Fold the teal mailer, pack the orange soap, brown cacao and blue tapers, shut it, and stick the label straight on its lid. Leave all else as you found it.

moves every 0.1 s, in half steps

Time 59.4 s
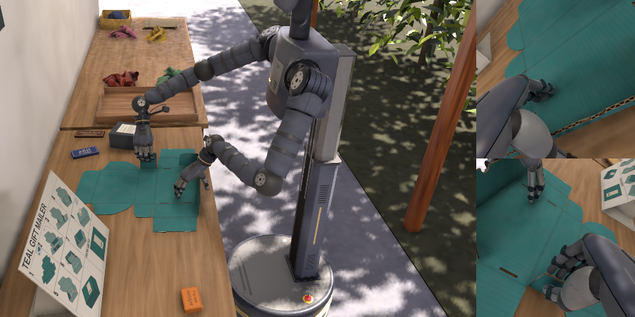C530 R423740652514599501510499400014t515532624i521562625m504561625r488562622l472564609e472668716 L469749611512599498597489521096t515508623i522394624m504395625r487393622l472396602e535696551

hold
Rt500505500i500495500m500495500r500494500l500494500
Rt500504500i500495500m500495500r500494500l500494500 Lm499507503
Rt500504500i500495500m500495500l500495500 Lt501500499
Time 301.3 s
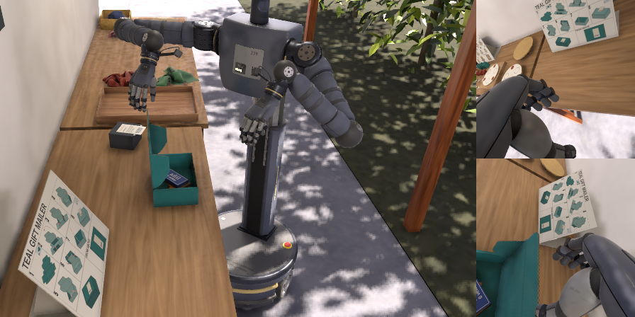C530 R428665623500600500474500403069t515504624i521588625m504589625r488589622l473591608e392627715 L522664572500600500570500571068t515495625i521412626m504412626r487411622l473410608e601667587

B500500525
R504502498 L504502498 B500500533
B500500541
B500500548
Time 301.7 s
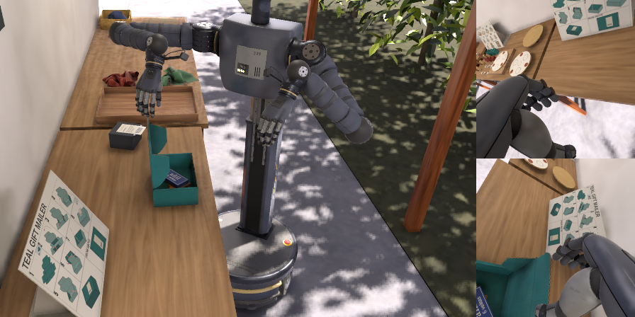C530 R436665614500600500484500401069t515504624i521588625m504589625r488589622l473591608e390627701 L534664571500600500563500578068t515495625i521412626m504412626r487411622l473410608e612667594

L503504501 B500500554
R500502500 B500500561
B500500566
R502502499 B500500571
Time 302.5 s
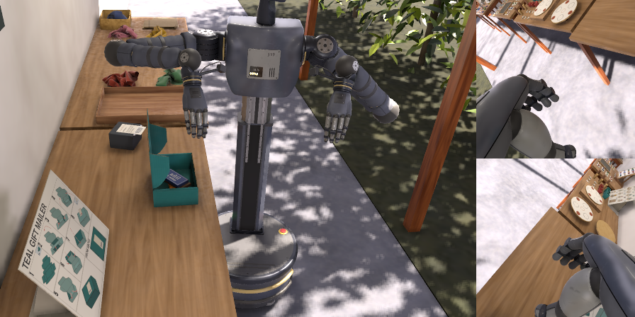C530 R481665580500600500528501404069t515504624i521588625m504589625r488589622l473591608e401627643 L588664585500600500523500597068t515495625i521412626m504412626r487411622l473410608e646667636

L501500502 B500500582
B500500582
B500500581
B500500579
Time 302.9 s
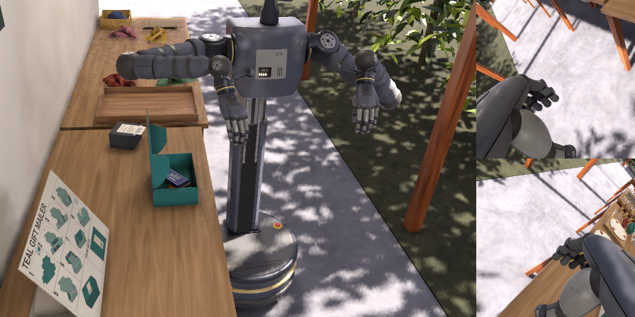C530 R508665572499600500548501413069t515504624i521588625m504589625r488589622l473591608e418627613 L611664600500600500501500600068t515495625i521412626m504412626r487411622l473410608e658667666

B500500576
B500500572
B500500567
B500500562
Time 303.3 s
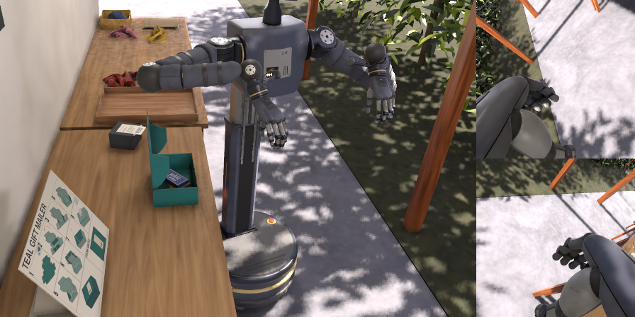C530 R539665570499600500568501427069t515504624i521588625m504589625r488589622l473591608e439627590 L632664622500600500477500597068t515495625i521412626m504412626r487411622l473410608e661667694

B500500556
B500500549
B500500542
L499502498 B500500535
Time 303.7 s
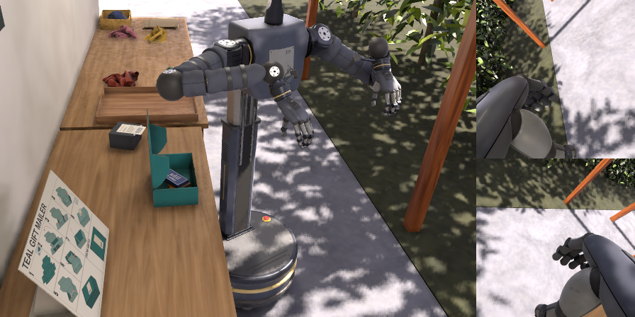C530 R557665572499600500578501437069t515504624i521588625m504589625r488589622l473591608e456627577 L642664637500600500463500593068t515495625i521412626m504412626r487411622l473410608e660667714

R497502499 B500500527
L497502499 B500500518
L497502499 B500500510
R497502499 B503500503
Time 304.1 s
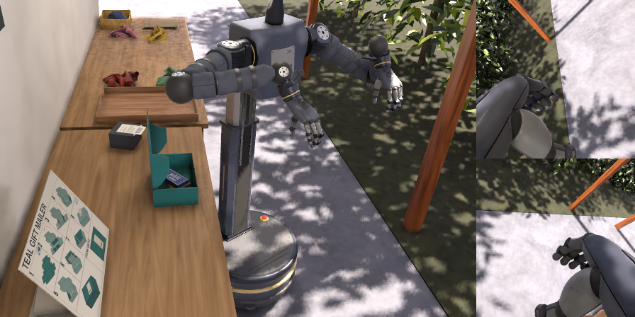C530 R563665574499600500581501441069t515504624i521588625m504589625r488589622l473591608e464627572 L644664643500600500459500591068t515495625i521412626m504412626r487411622l473410608e659667722

L499502498 B511500500
B523500499
B536500500
B547500500
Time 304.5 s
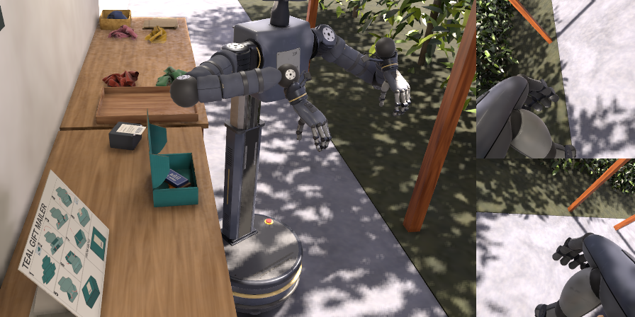C530 R569664565500600500581500441069t515504624i521588625m504589625r488589622l473591608e469627565 L651663634500600499459501591068t515495625i521412626m504412626r487411622l473410608e665667715

B555500500
R503504497 B560500500
B562500500
B562500499
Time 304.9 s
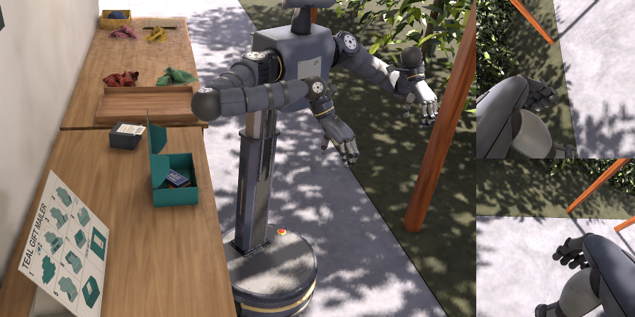C530 R586665544499600500581500441069t515504624i521588625m504589625r488589622l473591608e485627546 L668664613500600500459500591068t515495625i521412626m504412626r487411622l473410608e681667695

B559500499
B553500500
B544500500
B534500500
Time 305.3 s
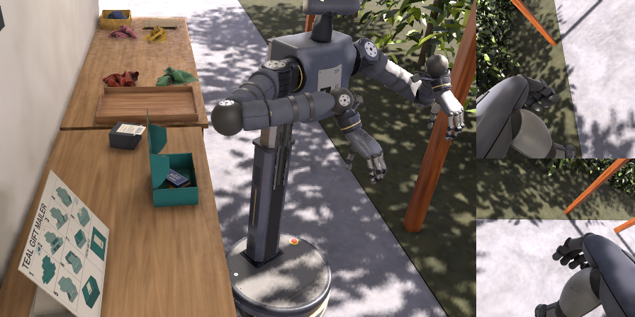C530 R601665526499600500581501441069t515504624i521588625m504589625r488589622l473591608e500627528 L683664595500600500459500591068t515495625i521412626m504412626r487411622l473410608e695667677

B522500500
hold
B501500497
B499500492
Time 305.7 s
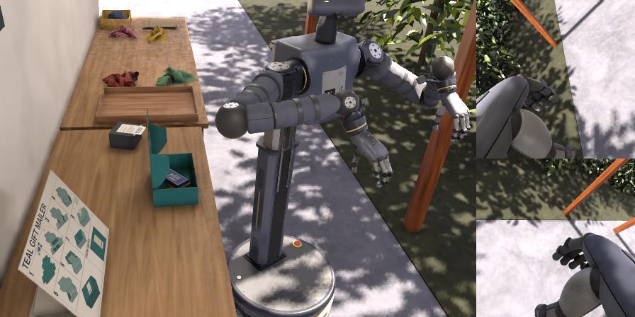C530 R602665524499600500581501441069t515504624i521588625m504589625r488589622l473591608e503627523 L684664592500600500459500591068t515495625i521412626m504412626r487411622l473410608e699667672

B500500486
B500500481
B500500476
R499504498 L499502498 B500500471
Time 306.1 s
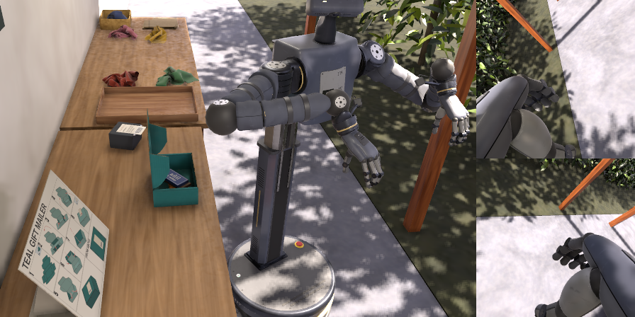C530 R594665522499600500577501436069t515504624i521588625m504589625r488589622l473591608e497627527 L681664585500600500465500594068t515495625i521412626m504412626r487411622l473410608e700667665

B500500466
L496502502 B500500461
R498502501 B500500456
R499502498500502500500 B500500451
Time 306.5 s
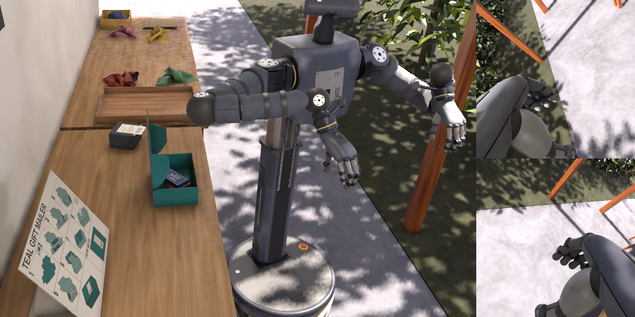C530 R578665521499600500568500427069t515504624i521588625m504589625r488589622l473591608e483627537 L672664572500600500477500597068t515495625i521412626m504412626r487411622l473410608e701667650

L499502498 B500500447
B500500443
B500500439
B500500436
